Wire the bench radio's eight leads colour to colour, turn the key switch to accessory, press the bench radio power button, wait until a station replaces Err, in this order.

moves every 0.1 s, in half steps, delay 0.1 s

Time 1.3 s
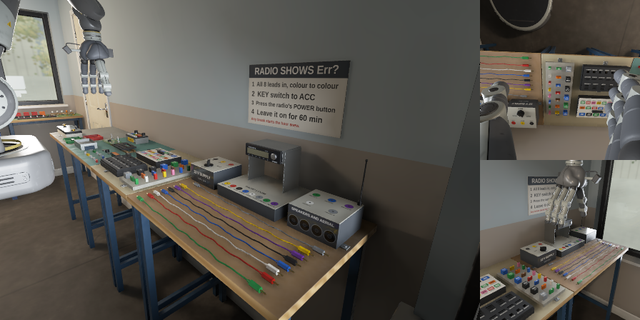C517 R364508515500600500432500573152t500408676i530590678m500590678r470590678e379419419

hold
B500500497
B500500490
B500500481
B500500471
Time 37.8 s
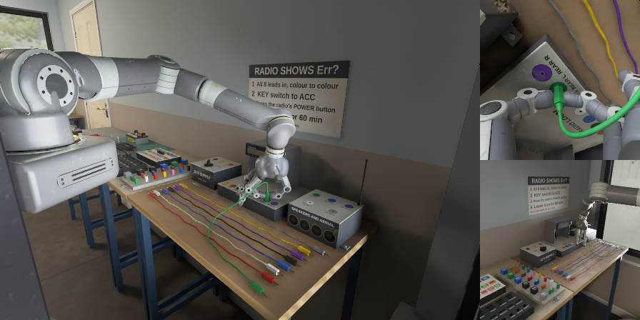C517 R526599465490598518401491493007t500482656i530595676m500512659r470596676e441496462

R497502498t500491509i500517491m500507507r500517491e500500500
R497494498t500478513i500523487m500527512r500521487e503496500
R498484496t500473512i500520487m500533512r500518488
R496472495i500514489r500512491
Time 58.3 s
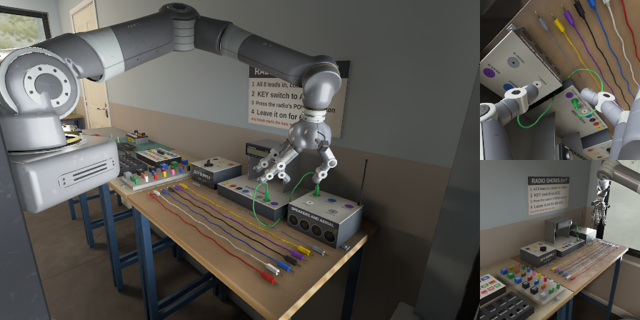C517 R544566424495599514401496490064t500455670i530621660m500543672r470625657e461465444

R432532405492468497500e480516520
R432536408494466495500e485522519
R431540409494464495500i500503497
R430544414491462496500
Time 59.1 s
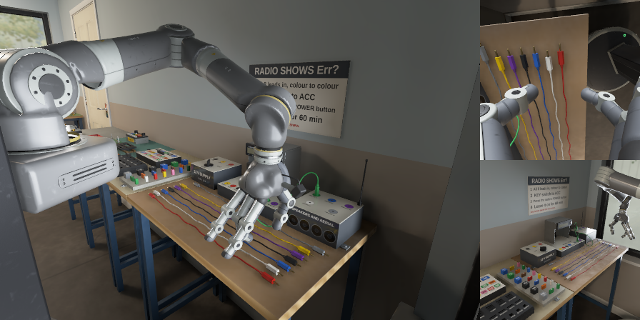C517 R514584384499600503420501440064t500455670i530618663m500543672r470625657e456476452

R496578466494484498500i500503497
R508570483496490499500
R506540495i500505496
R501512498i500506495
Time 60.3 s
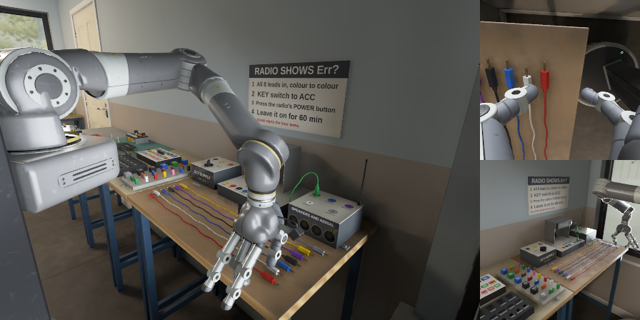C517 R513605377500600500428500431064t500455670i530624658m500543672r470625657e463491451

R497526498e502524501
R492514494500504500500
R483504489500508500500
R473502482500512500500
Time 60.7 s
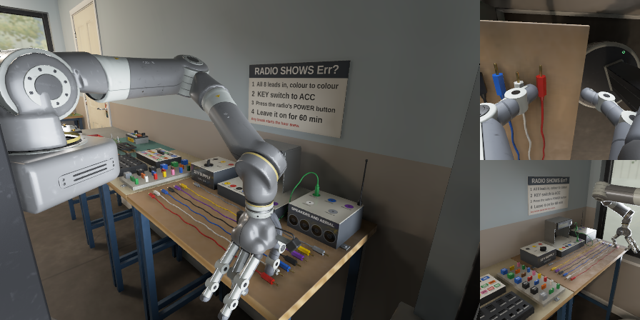C517 R511609376500600500426500433065t500454670i530625657m500543672r470625657e464496450

R467502477500514500500
R464502478500516500500t500501499
R467502480500516500500t500502499
R472500484499514502500
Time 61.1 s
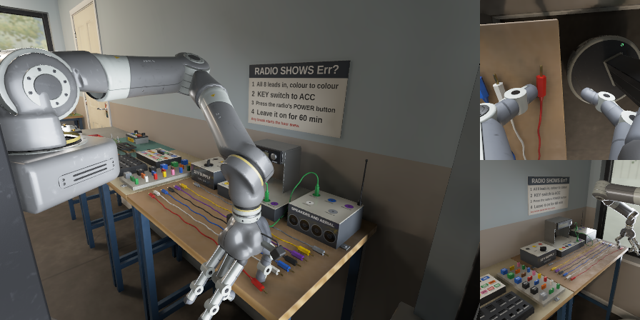C517 R504610371501600500418501442065t500455670i530625657m500543672r470625657e465494450

R483498489499510502500
R498496499t500501500
R508496503
Rt500500501
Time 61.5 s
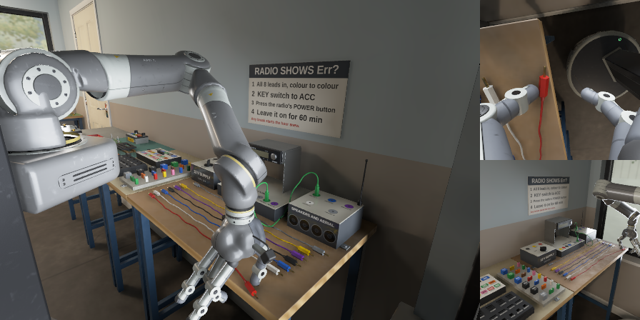C517 R502609370500600500416500446063t500456669i530625657m500543672r470625657e465493449

hold
hold
R500500503500504500500t500504495m500491488
R501500506500508500500t500512488m500488488
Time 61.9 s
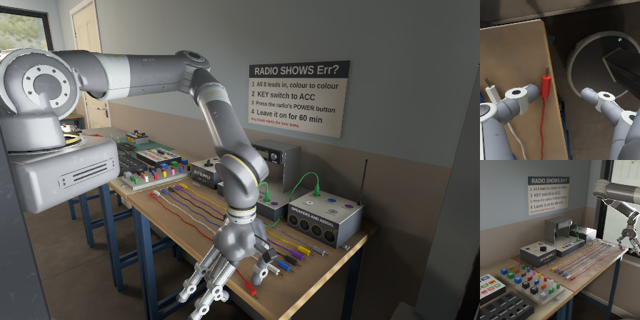C517 R503609370500600500416500446063t500456670i530625657m500542672r470625657e465493449

R502500507500508500500m500489491
R502502507500508500500t500508492m500491497
R504504505500508500500m500488499
R505506504t500502499m500489499
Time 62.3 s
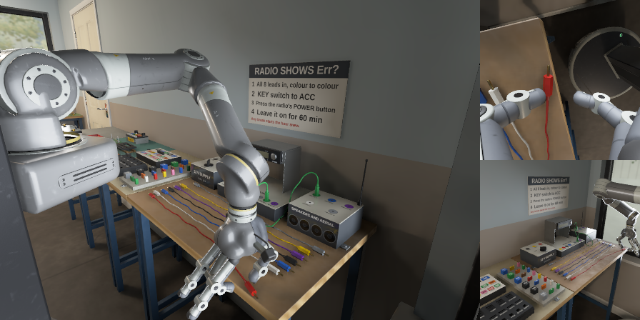C517 R503609372500600500412500453034t500469657i530625657m500526660r470625657e465492449

R505508504500502500500t500502501m500495500
R506508502t500504502m500497500
R506508502t500506501
R503508502
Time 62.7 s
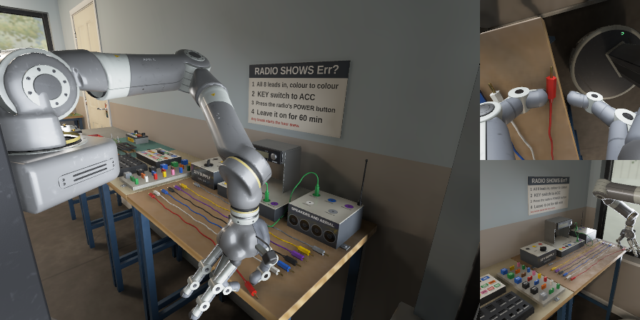C517 R505611373500600500411500454024t500472658i530625657m500519660r470625657e465493449

R503508502t500505500
R506506502t500505500
R506504502t500501499i500499500m500497499
R502504501t500501498i500496503m500495498r500496503
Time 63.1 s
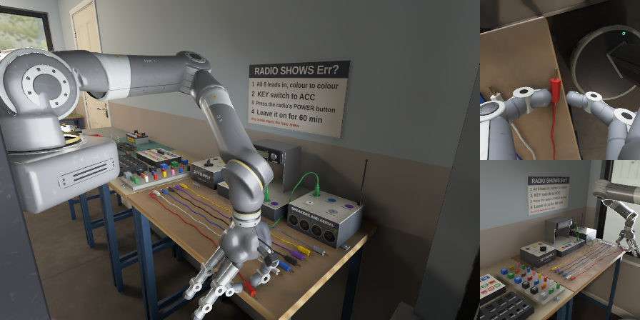C517 R506613373500600500411500453018t500477658i530624657m500518660r470625657e466494449

Rt500502499i500495504m500494498r500495504
R500498500t500502499i500497503r500494505
R500498500t500502501i500503498m500504502r500503497
Rm500505502r500505496
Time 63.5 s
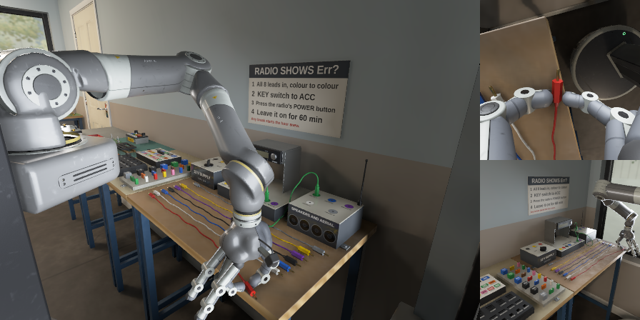C517 R506613373500600500411500453012t500478657i530621660m500514658r470620661e466494449

R496500499
R494500498501500498500i500501499
R495502496506500492500t500501500
R495504496509500484500e508504493
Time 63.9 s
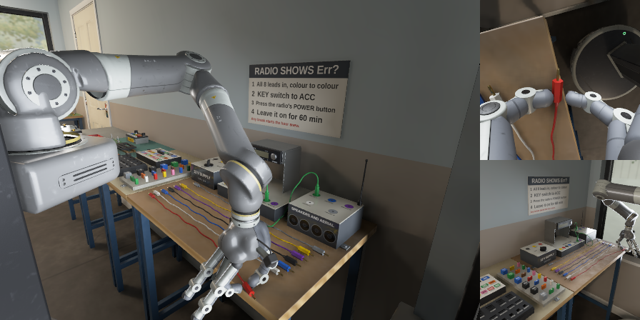C517 R505613373502600501412502453016t500479658i530624657m500518660r470625657e466494449

R495506496513500477500
R497508498515500471500
R497510498517500468500t500501501
R498508499517500468500
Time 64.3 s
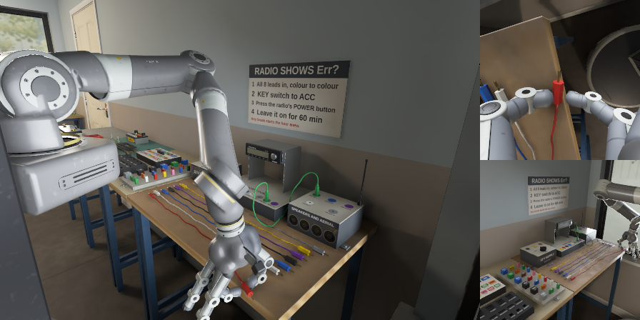C517 R505614373524596513415527455016t500479657i530625657m500518660r470625657e471494445

R498508499515500474500
R498508499509500482500
R500506500504500491500
hold
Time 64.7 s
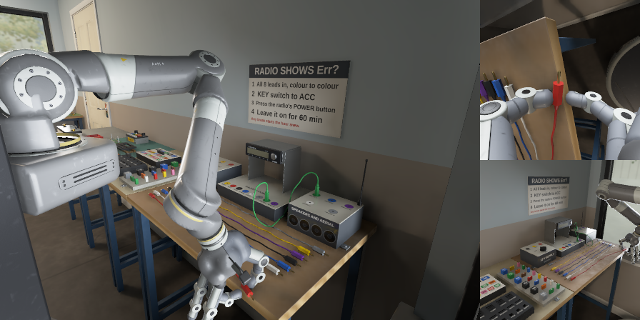C517 R505615373538591519420542457016t500479658i530625657m500518660r470625657e476494440

hold
Rt500500501m500496500
R497504500m500495500
Rt500499500m500495500
R497502500m500495500
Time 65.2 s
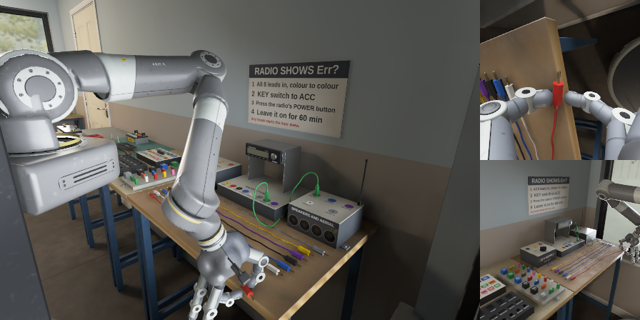C517 R505615373538591520420542458013t500478658i530625657m500515660r470625657e477495440

R497494500t500503499i500499501m500497498r500499501
R496484502499496502500t500506498i500493506m500494496r500495504
R489480504496478509500t500508497m500491494r500492506
R480480510492460517500t500505498i500492506m500493496r500493506
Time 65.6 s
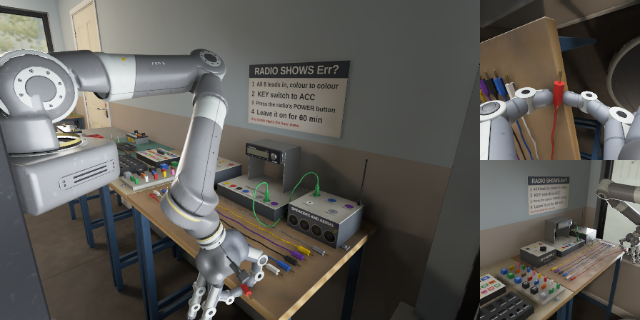C517 R504612373535591520421541454009t500480657i530621660m500512659r470622659e475493441

R473484512489446521500t500505498i500492506m500492497r500492506
R468488516485436526500t500506498i500492506m500491496r500492506
R467488517484432528500i500492505r500492506e451540541
R465490519485432529500t500507497i500492505m500490495r500492505e448544541
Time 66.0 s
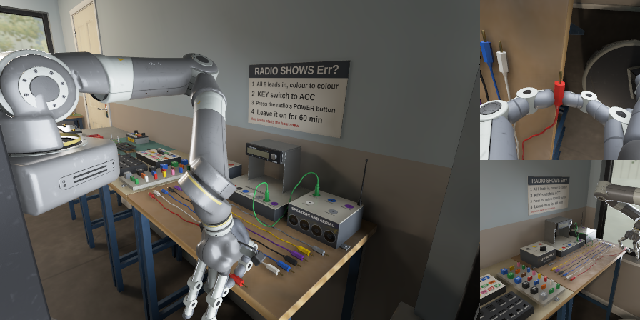C517 R498609376513597521439525425008t500481657i530613666m500512659r470613666e470497446

R463494519485430529500i500492505r500492505e442546539
R460500520485432529500i500492505r500493504e431554541
R450510522485432529500i500492505r500493504e418560541
R443520525485432526500e410556535
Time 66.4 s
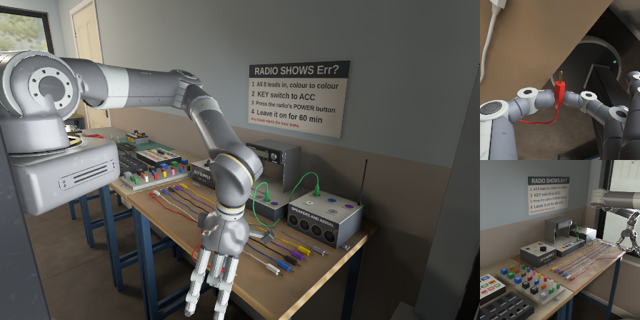C517 R489608379483598508483505402008t500481657i530603672m500512659r470604672e456507456

R445526523485434526500e400560532
R450526522485438526500i500499500r500497501e403558521
R471526518487448523500e423552512
R490524513492460517500r500497501e450542502
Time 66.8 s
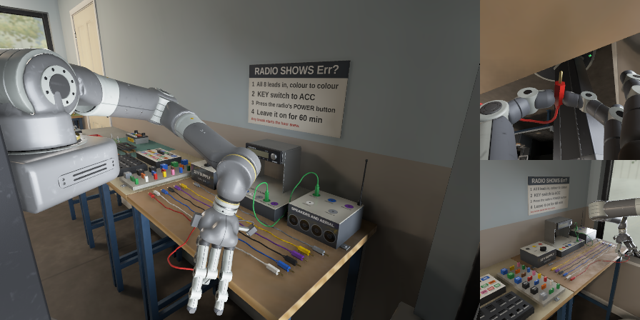C517 R477613384465592483534495406007t500481657i530598676m500512659r470599675e434520463

R498516506497478510500i500498500r500497501
hold
Ri500497501r500498501
hold
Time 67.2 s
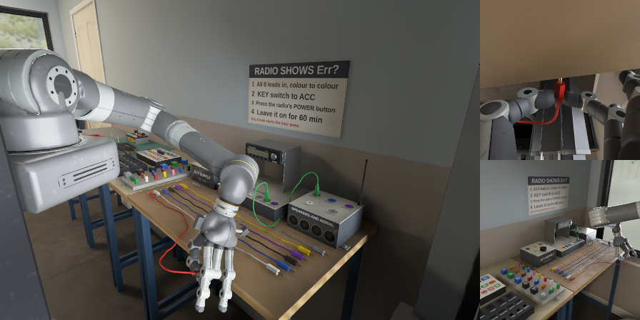C517 R475616385462588472552496414007t500481657i530596676m500512659r470595676e427526463

R502500501
R508500503
R515498507500500497500
R515488507499498492500
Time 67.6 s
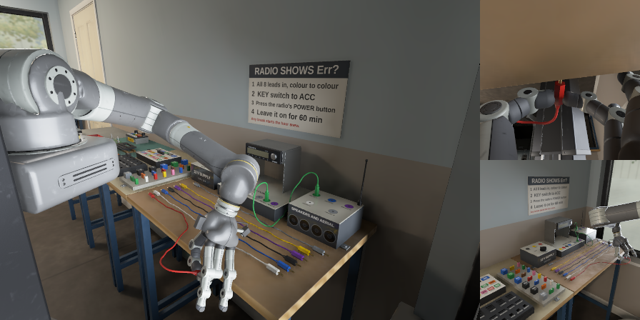C517 R477616386462589473551495414007t500481657i530594676m500512659r470595676e428526463

R512478507495494486500
R514476508495494484500
R516478509495494484500
R517482513495494484500
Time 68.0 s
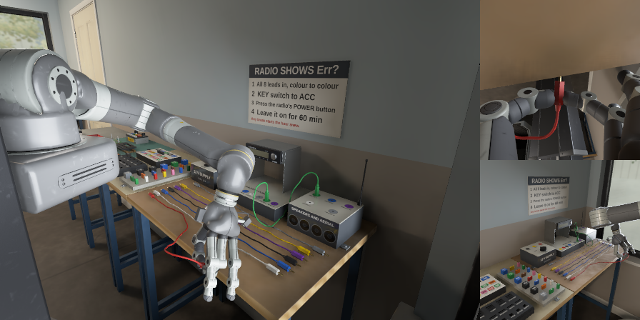C517 R480611388474591468554487417008t500481657i530594676m500512659r470595676e419525464

R515486517495496484500
R514488518495496484500
R515492517495496484500
R510494510497498488500
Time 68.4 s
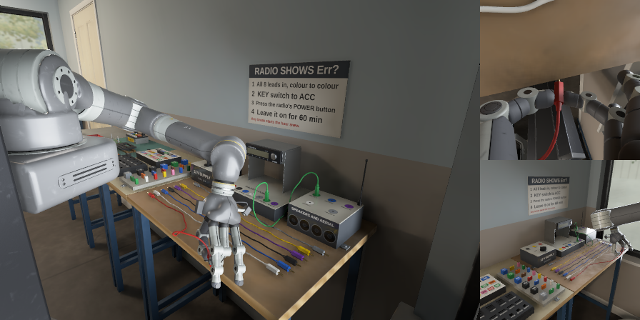C517 R484608391487592464554476419008t500481657i530594676m500512659r470595676e409526465

R503490502
R500480503500504500500e502492501
R500466510502510501500e508476506
R501448531504528501500e526442512
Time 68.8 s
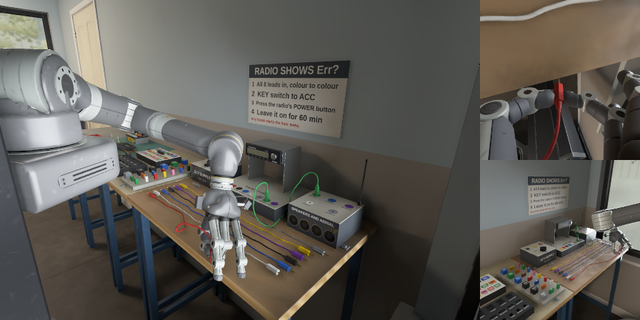C517 R484604393487593465551475417007t500481657i530594676m500512659r470595676e408523465

R504434551506546502500e545410514
R509428567506558502500e547390511
R508424574507564500500
R509424577509566502500
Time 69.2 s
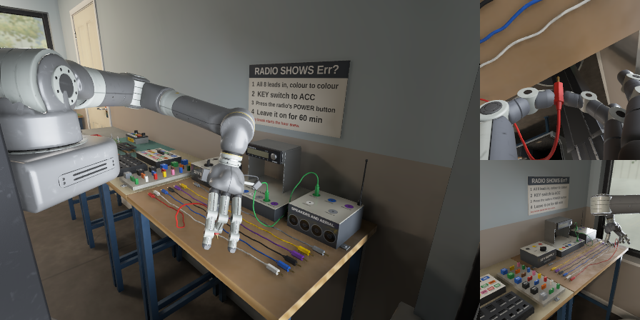C517 R485588407475594477512480403007t500481657i530594676m500512659r470595676e417500467

R510426579509566502500e539386485
R510438586509568502500e529398479
R507452593510568503500e517406478
R506466600510566503500e513418477
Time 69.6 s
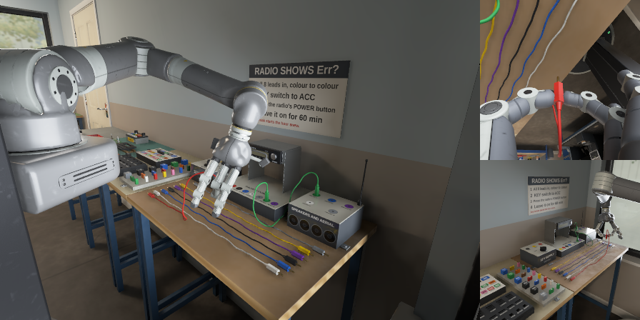C517 R487574427468595499462486409007t500481657i530594676m500512659r470595676e423477463

R509478607509566502500e504432478
R509484610509566502500e492444481
R506484608509566502500e483452482
R505484609510566500500e474458485
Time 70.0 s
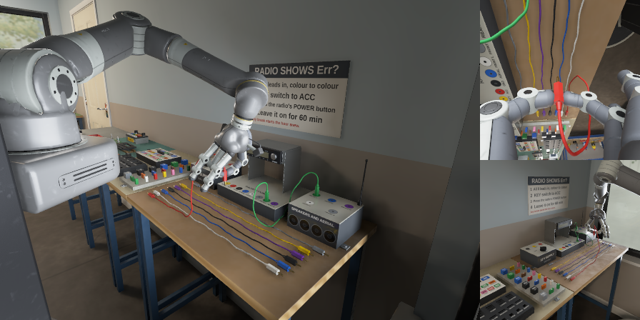C517 R489570448471594517426489433007t500481657i530594676m500512659r470595676e422466460

R505484612510568500500e466464489
R505486612510568500500e456472492
R505488612510564500500e454484495
R506500610507552500500e460502502
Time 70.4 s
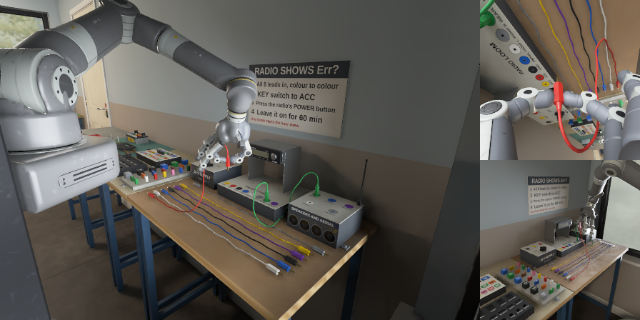C517 R491566476486592537402492483007t500481657i530594676m500512659r470595676e413458457

R511518607506536499500e474520511
R516546591504520498500e498542519
R515570569e515556524
R511580539e520560523
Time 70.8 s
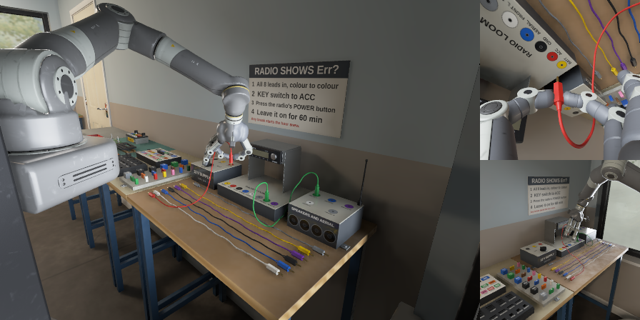C517 R494575496493591540400492501007t500481657i530594676m500512659r470595676e412465461

R508578516e518556519
R504566505
R502548501
R501526498
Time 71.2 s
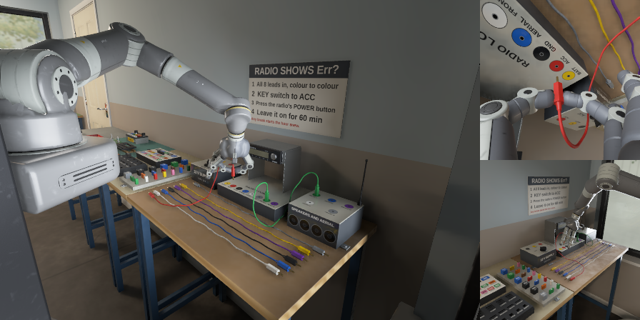C517 R495589499493591541400492501007t500481657i530594676m500512659r470595676e415475464

R500508497
hold
hold
hold
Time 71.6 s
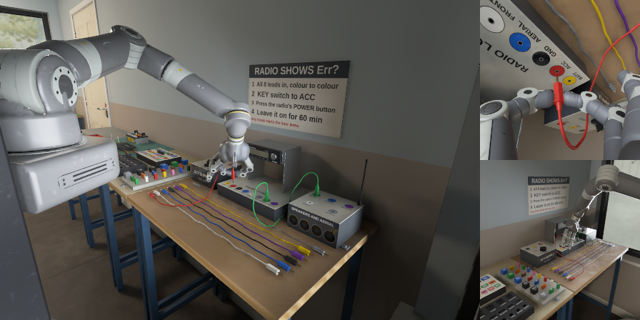C517 R495590498494591541400492501008t500481657i530594676m500512659r470595676e415476464

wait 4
R500506500499500502500t500507496m500490496
R502512501499500504500
R502512501
R500510500
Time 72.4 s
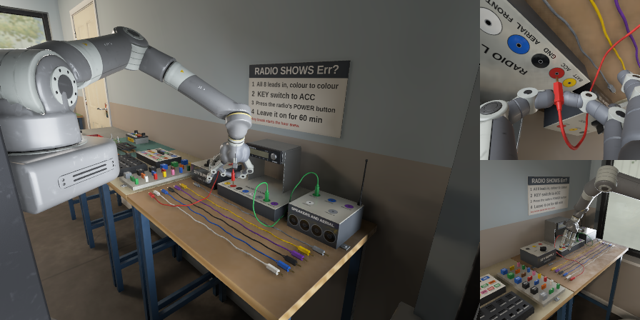C517 R495592498492591541400491501008t500481657i530594676m500512660r470595676e417477464

R500508500
R500508500
R500508500
R500508500
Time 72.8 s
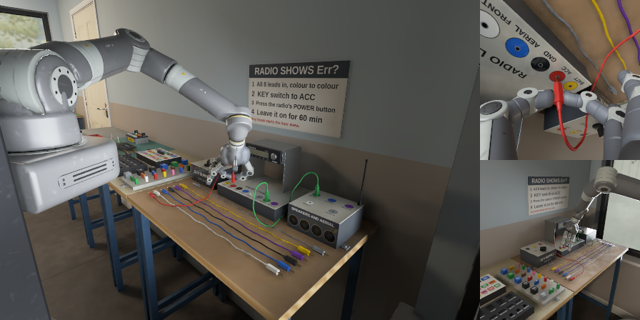C517 R495594498492591541400491501007t500481657i530594676m500512660r470595676e418478464

R500506500
hold
hold
hold
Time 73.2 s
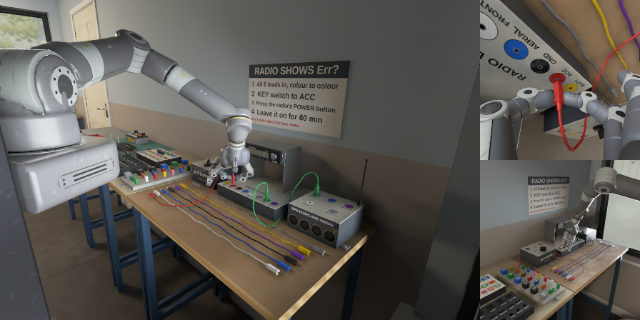C517 R495595499492591541400491501007t500482657i530594676m500512660r470595676e418478464

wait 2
R500506500t500509495i500502499m500487493r500502499
R500514500t500514491i500505498m500478486r500504498
R500518500t500519488i500503499m500471480r500503498
R500518500i500501500r500501500
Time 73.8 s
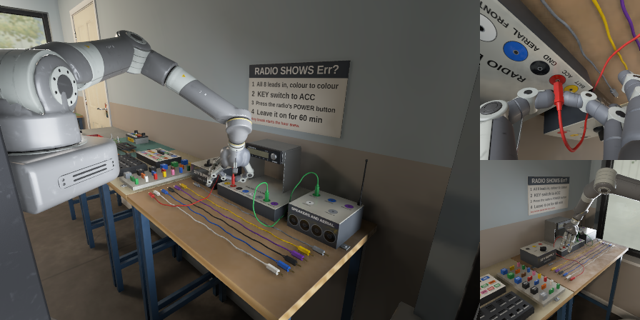C517 R495596498492591541400491501007t500482657i530596676m500512659r470596676e418479465

R498520499t500519488i500498501r500498501
R498524499i500497501
R498524499e499520504
R498530499t500519489m500470480
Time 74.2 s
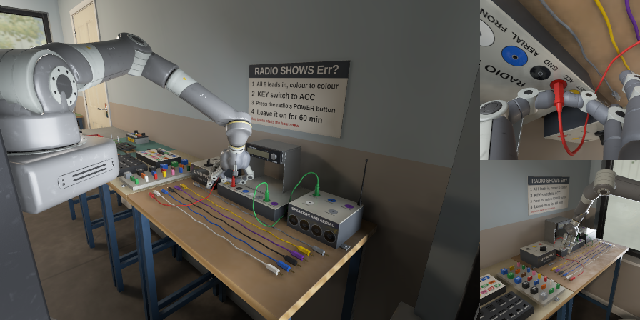C517 R495598498492591541400491501007t500482656i530595676m500512658r470596676e418481465

hold
hold
R497520500t500514493m500476486r500499500
R497512500t500505498m500491496
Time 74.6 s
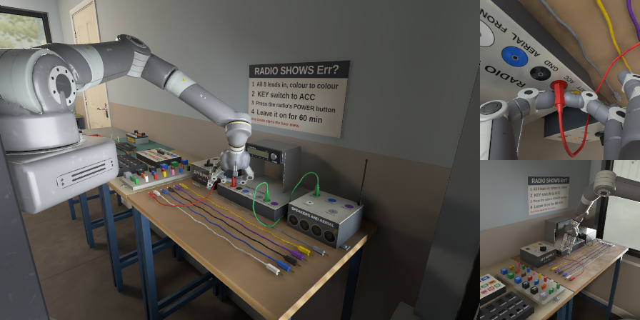C517 R495598498493591541400492501007t500483656i530595676m500513658r470595676e418482465

R497502500t500499500m500499500r500501500
R498492499t500498500m500501501r500501500
R497478498t500497499m500503500
R496462495t500496500m500504500
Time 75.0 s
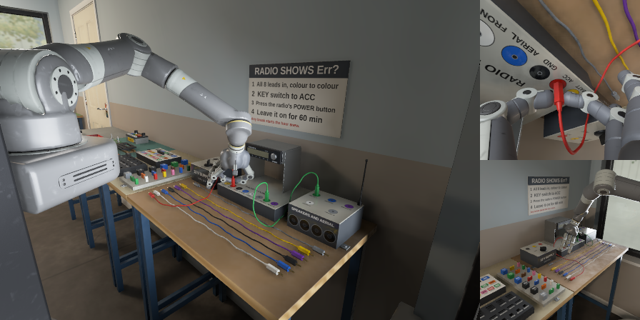C517 R495596498492591540400491501011t500480656i530595676m500515659r470596676e418479465

R493442487t500487501i500514493m500515500r500514492
R487428480t500481505i500517491m500521505r500517491e474450488
R482414474t500481512i500517490m500523512r500516490e468442483
R475408471498498499500t500485512i500516489m500516512r500516489e463434476
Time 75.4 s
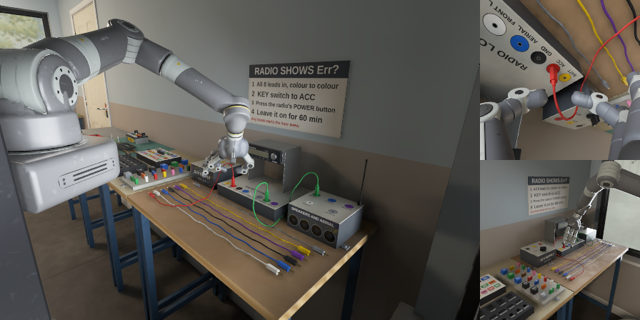C517 R492580494492591541400491501047t500464661i530610668m500534664r470611668e412468462

R455422476495490496500i500514490r500512490e445442476
R431446488491482496500i500510492r500509492e427462480
R404476504488476493500r500504497e408484482
R385500515484470491500t500498501i500502498e392502483
